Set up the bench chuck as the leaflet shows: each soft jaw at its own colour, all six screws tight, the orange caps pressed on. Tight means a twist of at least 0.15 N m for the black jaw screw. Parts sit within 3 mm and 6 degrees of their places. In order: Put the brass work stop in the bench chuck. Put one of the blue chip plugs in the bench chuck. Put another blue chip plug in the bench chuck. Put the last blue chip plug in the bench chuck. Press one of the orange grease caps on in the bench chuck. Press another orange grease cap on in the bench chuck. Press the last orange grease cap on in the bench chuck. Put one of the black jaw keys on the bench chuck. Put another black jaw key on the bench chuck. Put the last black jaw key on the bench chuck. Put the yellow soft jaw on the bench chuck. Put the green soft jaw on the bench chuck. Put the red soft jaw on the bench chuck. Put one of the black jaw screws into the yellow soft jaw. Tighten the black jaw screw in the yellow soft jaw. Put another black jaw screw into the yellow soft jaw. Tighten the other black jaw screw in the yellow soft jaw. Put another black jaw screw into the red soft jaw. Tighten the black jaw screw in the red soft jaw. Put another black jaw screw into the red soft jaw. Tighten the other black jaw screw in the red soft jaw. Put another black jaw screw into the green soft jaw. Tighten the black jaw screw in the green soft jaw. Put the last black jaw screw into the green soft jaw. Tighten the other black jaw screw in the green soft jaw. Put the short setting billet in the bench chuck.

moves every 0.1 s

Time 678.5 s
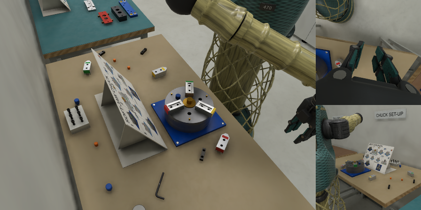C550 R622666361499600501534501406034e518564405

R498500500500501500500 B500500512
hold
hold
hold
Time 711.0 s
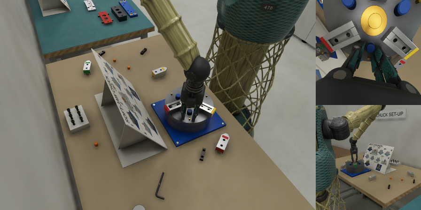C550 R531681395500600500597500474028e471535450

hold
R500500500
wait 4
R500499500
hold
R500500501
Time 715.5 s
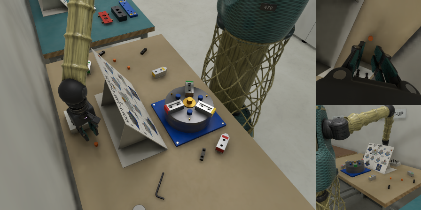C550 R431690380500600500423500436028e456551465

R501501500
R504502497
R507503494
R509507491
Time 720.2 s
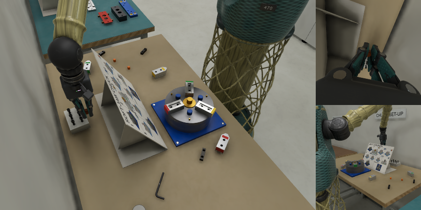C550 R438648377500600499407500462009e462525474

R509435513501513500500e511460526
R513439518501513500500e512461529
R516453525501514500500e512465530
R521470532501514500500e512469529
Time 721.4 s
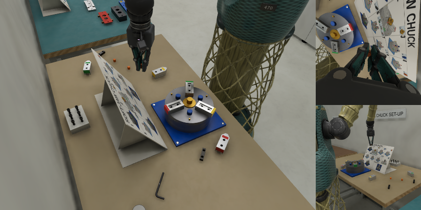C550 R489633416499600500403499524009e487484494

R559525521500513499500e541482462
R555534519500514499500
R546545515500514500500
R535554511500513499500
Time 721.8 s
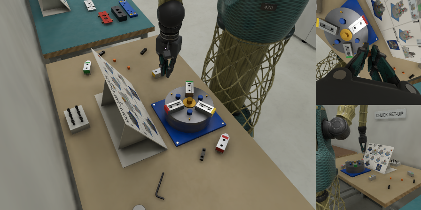C550 R511650423499600500410499543009e507479471

R523556507500512499500
R512551504500512499500
R506537502500509500500
R503523501499505500500
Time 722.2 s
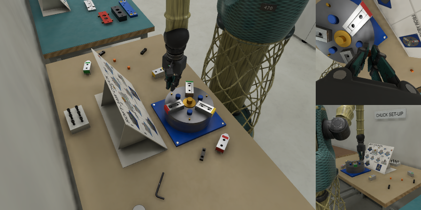C550 R515669425500600500417499556009e518492443

R502511501499502500500
hold
hold
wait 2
R500500501
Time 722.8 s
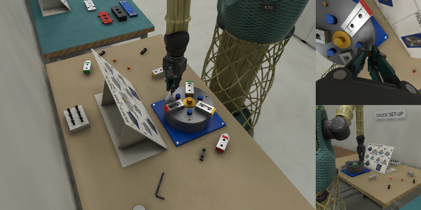C550 R516671425500600500418500557009e519494440

R499500501
hold
hold
hold
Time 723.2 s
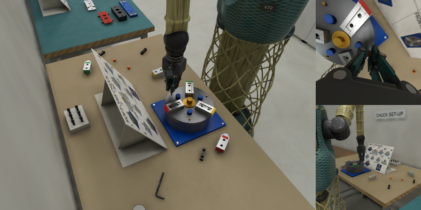C550 R515671425500600500418500557009e519494440

R500506501
R499513501
R499517500
R500516499
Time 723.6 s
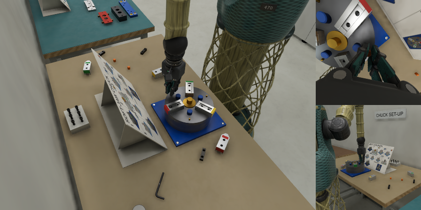C550 R515677425500600500418500557009e520498435

R500512500
R500508500
R500506501
R500505501
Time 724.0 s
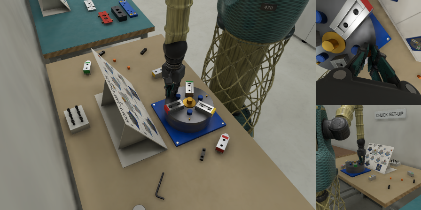C550 R515680425500600500418500557009e521502431

R500504501
hold
hold
R500501501501500499515
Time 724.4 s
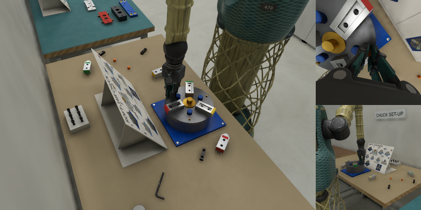C550 R515680425499600500418500557009e521503431

R500500501501500499507
R500499501
hold
hold
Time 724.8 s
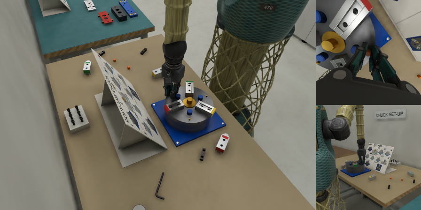C550 R515680425500600500418500557016e519502432

hold
hold
R500500500
hold
hold
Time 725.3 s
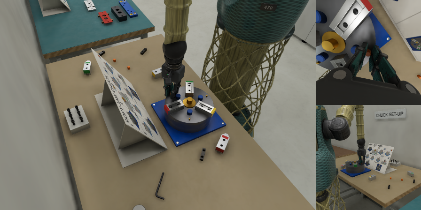C550 R515680425500600500418500557016e519502432

R500493500
R500485500
R500475501
R501469500
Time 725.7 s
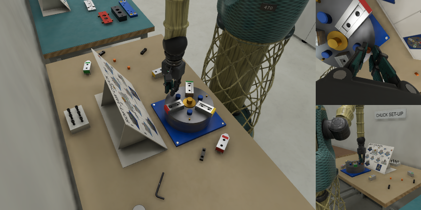C550 R515674425500600500418500557016e518497438

R501472500
R501481500500500500500
R500491500e502493507
Re504498500
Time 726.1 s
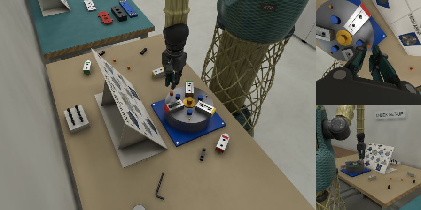C550 R515665425500600500418500557016e517489447

hold
hold
R500500500
B497500493
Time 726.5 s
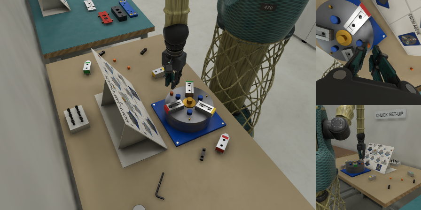C550 R515665425500600500418500557016e517489447

B493500480
R500499502 B489500466
B484501453
R499499503 B480501443
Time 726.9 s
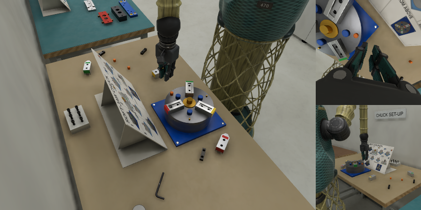C550 R507665441500600500424500565016e512489463

B478501436
B476502430
B475502428
B475502430
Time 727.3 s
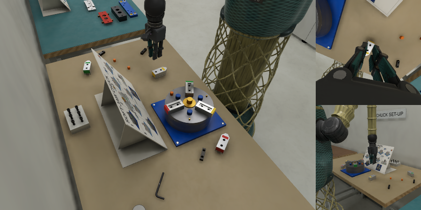C550 R496665478500600500439500579016e505489498

R501500500500501501500 B476502433
B479501441
R501500498500500500500 B482501450
B486501460
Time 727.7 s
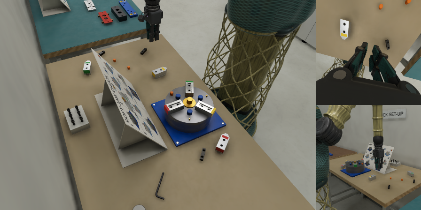C550 R494665512500600500455500590016e506489529

B491500473
B496500487
R500500496
hold
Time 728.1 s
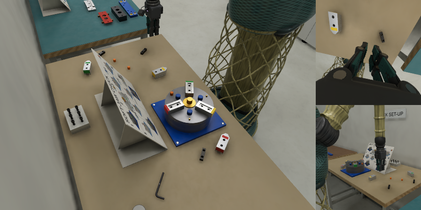C550 R494665520500600499460500592016e507489537

hold
hold
hold
hold
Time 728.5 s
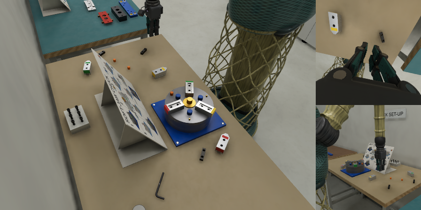C550 R494665520500600500460500592016e507489537

hold
hold
hold
R494499499500500500510
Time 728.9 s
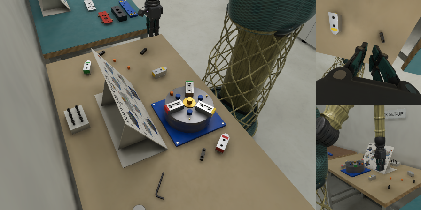C550 R494665520500600500460500592016e507489537

R486499498
R473505496
R461514495500499500500
R452522494
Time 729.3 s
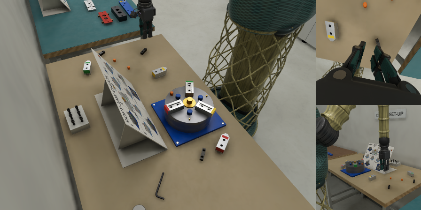C550 R483668519500600500459500591026e500494544

R446526493
R445528492e466538512
R446529493500499501500e469539509
R453528493e473537508
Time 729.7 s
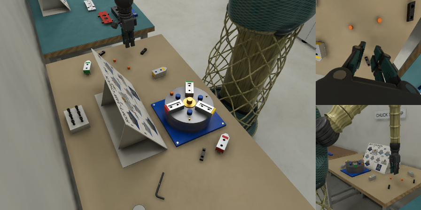C550 R459680516501600500458500591026e484510551

R461526495e478534505
R475520496e486524500
R487514498e492516498
R496506498e497507497
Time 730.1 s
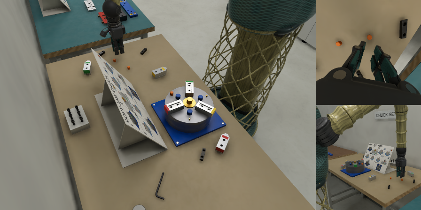C550 R446690515501600500458500591026e477522553

Re501500497
hold
R500500500
hold
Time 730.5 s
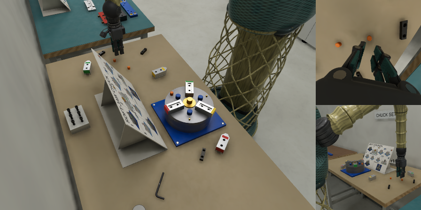C550 R446690514500600500458500591026e477522553

R497502497
R494503494
R490508492
R487513491
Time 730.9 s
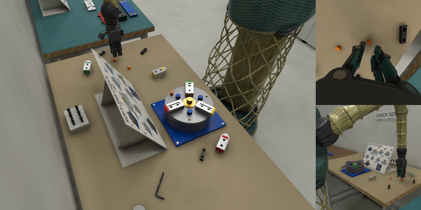C550 R443692512500600500458500591026e475525552

R489518493
R495520495
R499516498
R500510499
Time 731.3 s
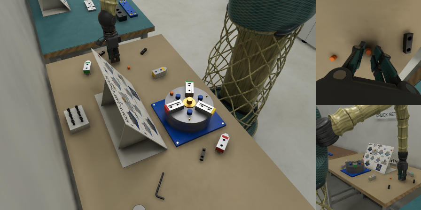C550 R440700510500600500458500591026e472533550

R501505500
hold
hold
hold
R500499500500500500474
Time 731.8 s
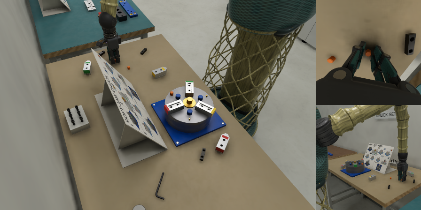C550 R440702510500600500458500591026e472535549

hold
hold
hold
hold
hold
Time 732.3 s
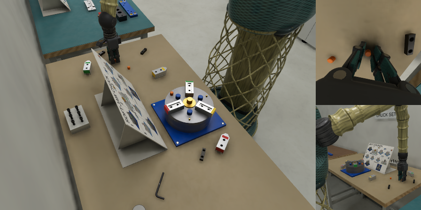C550 R440702510500600500458500591018e472535550

hold
hold
hold
hold
R501492499
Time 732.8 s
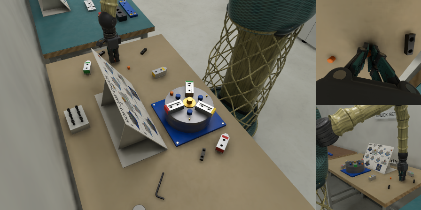C550 R440701510500600500458500591009e472535550

R502482497e506485501
R507469491500501500500e511475498
R514461483500502500500
R525462469501504500500
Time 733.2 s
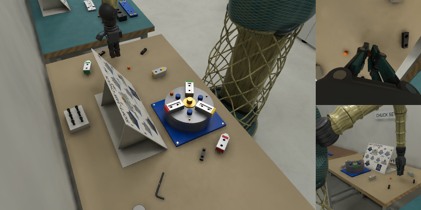C550 R444687504499600499460500592009e477524549

R534469458501505499500e520475478
R539477451501506499500e521481471
R540483449500507500500e519487468
R540488448500507500500e518492467
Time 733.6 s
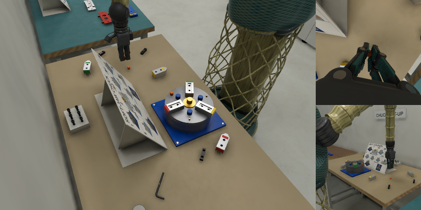C550 R461678483499600501470499595009e486515536

R541490448500506499500e520494463
R542492448499506499500e519497466
R541492448499506500500e518499469
R541493448500506500500e521500466
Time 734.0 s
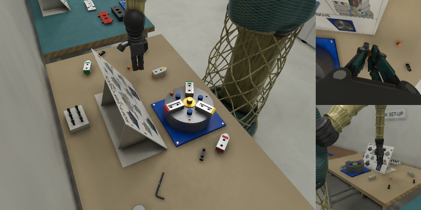C550 R479674459500600501479499598009e495513520

R541492448500506499500e519502469
R541492448499507499500e519503471
R540492448499507500500e521503470
R540492448500506500500e518507472
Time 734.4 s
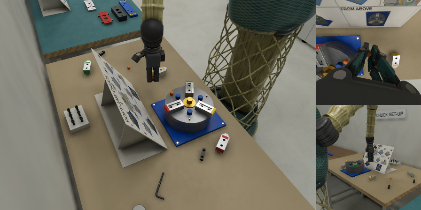C550 R497671436500600501489499599009e505514505

R541492448500506500500e519508472
R541493448499506500500e520509471
R541493448499506500500e517512473
R540494448499507500500
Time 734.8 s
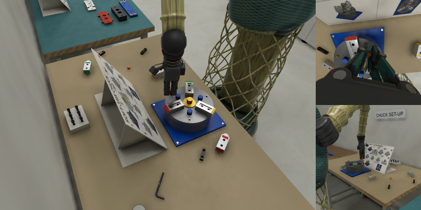C550 R514668412500600501498499600009e513518492

R540495449499507499500e516518474
R537497453499506500500e512521477
R531499459499505500500e507523481
R522503471499504500500e504519486
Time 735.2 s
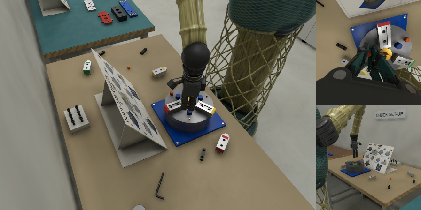C550 R530667393500600500508500600009e519527482

R513505484e505512489
R506503493
hold
hold
